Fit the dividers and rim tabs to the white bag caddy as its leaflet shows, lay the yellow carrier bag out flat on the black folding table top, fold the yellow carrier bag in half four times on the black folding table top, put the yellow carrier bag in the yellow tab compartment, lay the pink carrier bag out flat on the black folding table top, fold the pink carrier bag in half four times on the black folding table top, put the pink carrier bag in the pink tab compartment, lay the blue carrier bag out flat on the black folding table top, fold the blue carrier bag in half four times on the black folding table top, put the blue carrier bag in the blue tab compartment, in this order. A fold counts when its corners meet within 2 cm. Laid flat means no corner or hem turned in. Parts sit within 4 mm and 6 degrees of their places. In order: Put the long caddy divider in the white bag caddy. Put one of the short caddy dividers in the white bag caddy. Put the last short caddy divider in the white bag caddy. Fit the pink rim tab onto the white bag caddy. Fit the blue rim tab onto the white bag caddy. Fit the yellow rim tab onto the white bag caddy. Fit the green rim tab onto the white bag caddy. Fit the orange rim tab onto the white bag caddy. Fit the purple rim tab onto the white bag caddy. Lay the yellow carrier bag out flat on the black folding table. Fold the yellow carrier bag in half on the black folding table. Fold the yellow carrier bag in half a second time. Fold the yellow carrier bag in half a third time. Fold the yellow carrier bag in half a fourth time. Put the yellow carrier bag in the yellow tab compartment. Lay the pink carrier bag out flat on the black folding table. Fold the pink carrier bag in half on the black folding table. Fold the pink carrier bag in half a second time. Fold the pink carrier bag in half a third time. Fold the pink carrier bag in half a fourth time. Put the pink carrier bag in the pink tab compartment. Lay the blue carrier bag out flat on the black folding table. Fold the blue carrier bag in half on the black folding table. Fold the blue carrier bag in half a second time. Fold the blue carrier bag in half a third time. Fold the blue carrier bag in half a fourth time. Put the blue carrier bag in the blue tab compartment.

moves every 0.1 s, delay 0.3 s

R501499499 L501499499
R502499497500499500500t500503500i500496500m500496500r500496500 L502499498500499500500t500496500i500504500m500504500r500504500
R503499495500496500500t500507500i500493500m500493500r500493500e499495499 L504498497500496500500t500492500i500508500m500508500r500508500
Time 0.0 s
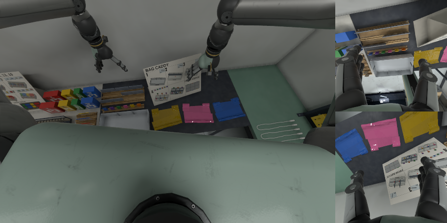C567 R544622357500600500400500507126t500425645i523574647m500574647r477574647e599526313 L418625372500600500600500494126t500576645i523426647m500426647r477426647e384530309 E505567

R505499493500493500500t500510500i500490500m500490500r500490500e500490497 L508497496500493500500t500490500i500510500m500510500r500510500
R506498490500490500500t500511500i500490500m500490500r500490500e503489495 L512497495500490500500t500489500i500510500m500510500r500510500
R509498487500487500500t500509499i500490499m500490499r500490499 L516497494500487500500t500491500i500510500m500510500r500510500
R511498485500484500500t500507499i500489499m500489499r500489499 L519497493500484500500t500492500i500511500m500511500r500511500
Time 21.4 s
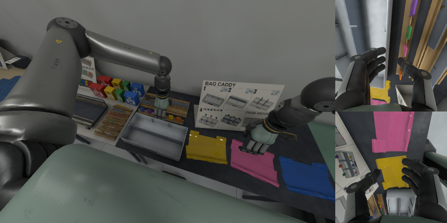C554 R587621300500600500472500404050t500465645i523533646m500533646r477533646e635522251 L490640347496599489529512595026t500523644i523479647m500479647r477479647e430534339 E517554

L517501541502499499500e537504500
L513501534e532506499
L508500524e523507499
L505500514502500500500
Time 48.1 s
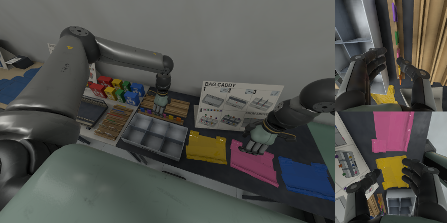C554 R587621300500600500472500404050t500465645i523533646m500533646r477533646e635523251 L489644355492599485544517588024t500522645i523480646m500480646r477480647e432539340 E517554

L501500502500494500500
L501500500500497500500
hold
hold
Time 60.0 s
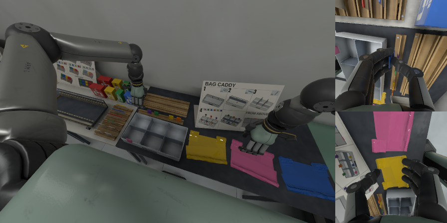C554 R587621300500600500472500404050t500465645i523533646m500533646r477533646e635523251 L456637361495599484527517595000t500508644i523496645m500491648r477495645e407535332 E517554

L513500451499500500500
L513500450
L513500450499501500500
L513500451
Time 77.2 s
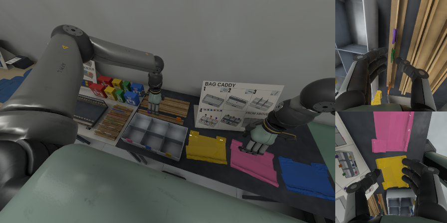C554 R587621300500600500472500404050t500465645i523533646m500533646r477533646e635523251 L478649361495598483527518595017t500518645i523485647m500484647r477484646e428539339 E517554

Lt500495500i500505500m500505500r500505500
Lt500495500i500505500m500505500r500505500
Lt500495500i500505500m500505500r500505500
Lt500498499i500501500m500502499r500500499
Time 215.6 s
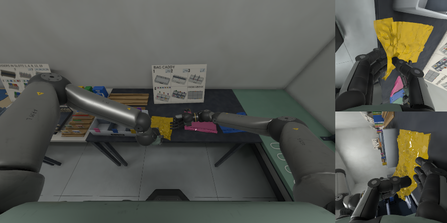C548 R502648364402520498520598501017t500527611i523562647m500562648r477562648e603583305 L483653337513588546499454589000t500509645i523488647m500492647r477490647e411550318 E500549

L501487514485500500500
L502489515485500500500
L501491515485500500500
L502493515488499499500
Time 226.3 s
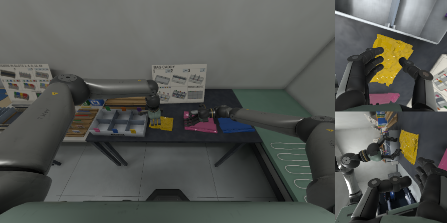C548 R525637364402520498520598500020t500527611i523565647m500565647r477566647e617574298 L477655370496598519479481596035t500527645i523475647m500475646r477475646e422554320 E500549

L508500505500485500500
L507499504500484500500
L506498504501484500500
L504499503501485500500
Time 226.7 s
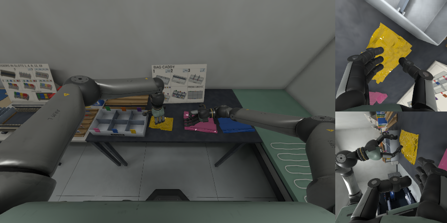C548 R525637364402520498520598500020t500527611i523565647m500565647r477566647e616574298 L480655373492598517457481588035t500527645i523475647m500475646r477475646e429556322 E500549

L502500502500485500500
L501501500500490500500
L500503499500495500500
L499507499500497500500
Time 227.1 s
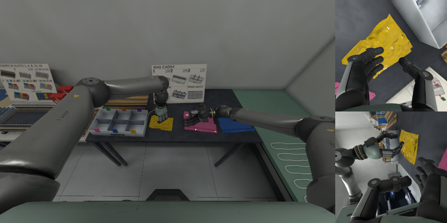C548 R525637364402520498520598500020t500527611i523565647m500565647r477566647e616574298 L483655375488598515437481575035t500527645i523475647m500475646r477475646e436558322 E500549

L498510499500498500500
L498511498501498500500
L498511498501498500500
L498507499
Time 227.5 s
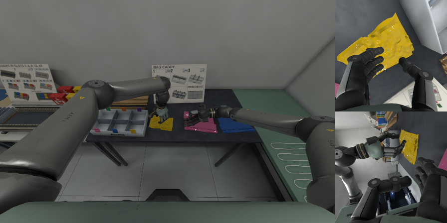C548 R525637364402520498520598500020t500527611i523565647m500565647r477566647e616574298 L483657375487598513431481570035t500527645i523475647m500475646r477475646e440560322 E500549

L499502499
hold
Lm500499501r500499501
Lr500498501
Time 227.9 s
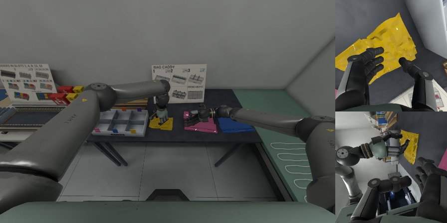C548 R525637364402520498520598501020t500527611i523565647m500565647r477566647e616574299 L483661375486598513429481568035t500527645i523475646m500475646r477475646e440563322 E500549

hold
Li500498501
R498499500
Lm500498501r500497501
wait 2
Lm500498501
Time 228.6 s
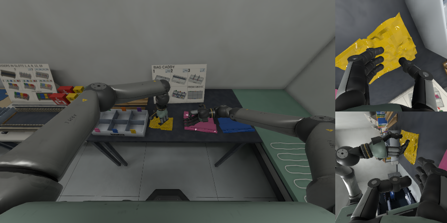C548 R524637364402520498520598500020t500527611i523565647m500565647r477566647e616574299 L483661375487598513429481568034t500527645i523475646m500475646r477476646e440563322 E500549

Lr500497501
L499501499i500498500
hold
L499501498i500498500m500498501r500497501
L499499497500503500500
L500498496500507500500
L500499494500511500500i500501500
L501500493500514500500
L501500492500516500500
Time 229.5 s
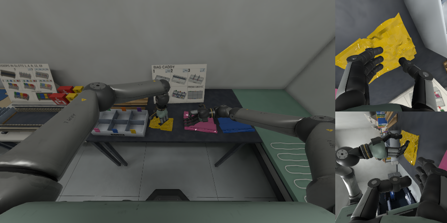C548 R524637364402520498520598500020t500527611i523565647m500565647r477566647e616574298 L483660375487598514431481570036t500527645i523473647m500474647r477474647e440562322 E500549

L501501492500516500500m500499500r500499500
L502501493500516500500
L502500493500516500500
L501500492500516500500m500499500r500499500
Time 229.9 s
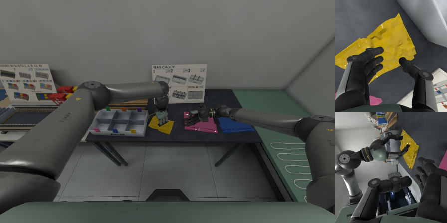C548 R524637364402520498520598500020t500527611i523565647m500565647r477566647e616574298 L484660372490598516448481583036t500527645i523474647m500474647r477473647e436561322 E500549

L502501493500516500500
L502501493500516500500
L502500493500515500500m500498500
L502500492500516500500
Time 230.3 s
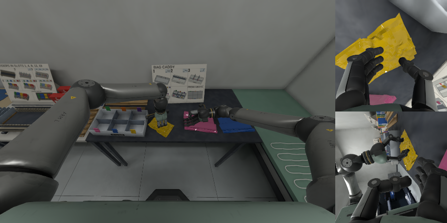C548 R524637364402520498520598500020t500527611i523565647m500565647r477566647e616574298 L485661370494598518470481593035t500527645i523474647m500475647r477474647e432560322 E500549

L502500492500516500500
L501501492500516500500
L501501492500516500500
L501500492500516500500
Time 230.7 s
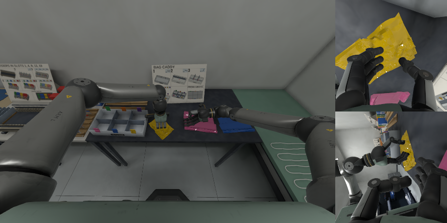C548 R524637364402520498520598500020t500527611i523565647m500565647r477566647e616574298 L487661367498598519493481598035t500527645i523474647m500474646r477475646e429558322 E500549

L500500492500515499500
L499501492500515499500
L498501492500516500500r500497501
L499501491500516500500
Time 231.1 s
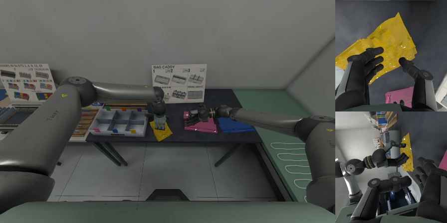C548 R524637364402520498520598500020t500527611i523565647m500565647r477566647e616574299 L488661364503598519517481597035t500527645i523475647m500474646r477475646e426557321 E500549

L498500492500515500500m500498501
L497501491500516500500
L497501492501516500500
L497501493500513500500
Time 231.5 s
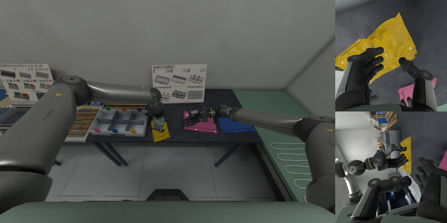C548 R524637364402520498520598500020t500527611i523565647m500565647r477566647e616574299 L488661361507598517537481591035t500527645i523475646m500475646r477475646e423555321 E500549

L497501494500509500500
L498501496500505500500
hold
hold
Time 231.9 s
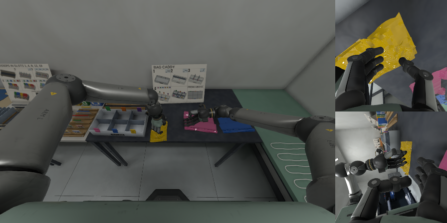C548 R524637364402520498520598500020t500527611i523565647m500565647r477566647e616574299 L487661358511598516556481580035t500527645i523475647m500475646r477475646e420554320 E500549

hold
R495499498 L498490499t500503500i500497500m500495501r500493501
R490500497 L498481498501498499500t500506500i500493500m500490501r500489501
R488500496 L498480496502493496500t500509500i500490500m500490500r500490500
R488500496 L497486491503487494500t500511500i500489500m500490499r500491499
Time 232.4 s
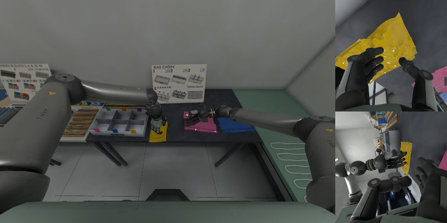C548 R524637364402520498520598500020t500527611i523565647m500565647r477566647e616574299 L487661357511598515560481578035t500527645i523475647m500475646r477475646e419553320 E500549

R488500496 L495490485504484494500t500512500i500488500m500491499r500491499
R488500496 L493492479505484494500t500513500i500488500m500490499r500491499
R489500497 L493492474505484493500r500493500
R489500497 L493494471504484493500m500495500
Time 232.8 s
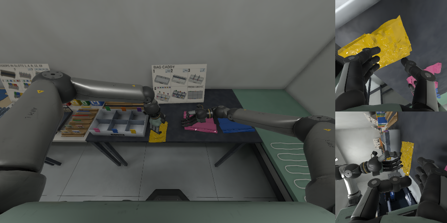C548 R520637363402520498520598500020t500527611i523565647m500565647r477566647e615574299 L486654355514597519550476583052t500534645i523466647m500464647r477464647e413550318 E500549

R489500496 L493495471504484493500
R489500496 L494496472504484493500e488504494
R489500496 L495498475505484493500
R489501497 L497500479506486494500
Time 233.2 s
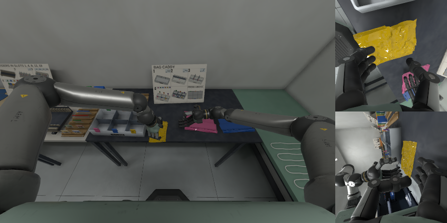C548 R516638362402520498520598500020t500527611i523565647m500565647r477566647e614575300 L484651345518594530526467591073t500546645i523455647m500455646r477455647e403552314 E500549

R489501497 L499504482509491497500
R489500497 L500509485513497500500
R489500497 L500517486515499502500
R489500497 L501522487516499502500e521529505
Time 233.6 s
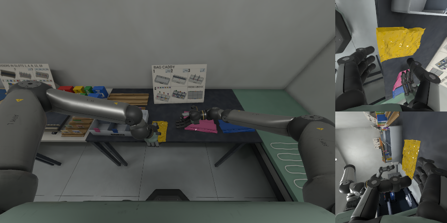C548 R511638361402520498520598500020t500527611i523565647m500565647r477566647e613576301 L482650336519590540503459591075t500547645i523454647m500455646r477455647e400555312 E500549

R493499497 L501527487516499502500e524528506
L501527489515499501500
L500517493510499501500
hold
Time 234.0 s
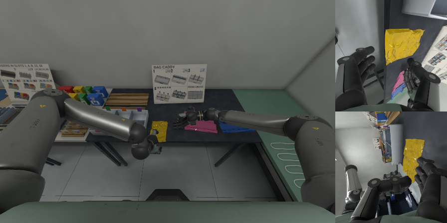C548 R506639360402520498520598500020t500527611i523565647m500565647r477566647e611577302 L482656329516579560498440580075t500547645i523454647m500455646r477455647e406565314 E500549

hold
hold
hold
hold
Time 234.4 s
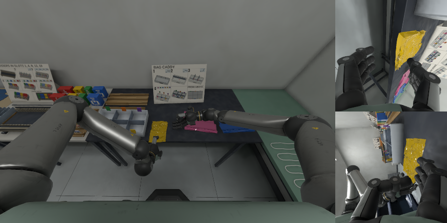C548 R506639359402520498520598500020t500527611i523565647m500565647r477566647e611577302 L482664327514570571498429570075t500547645i523454647m500455646r477455647e414572316 E500549

L501499500
L501499501
L501499500
hold
hold
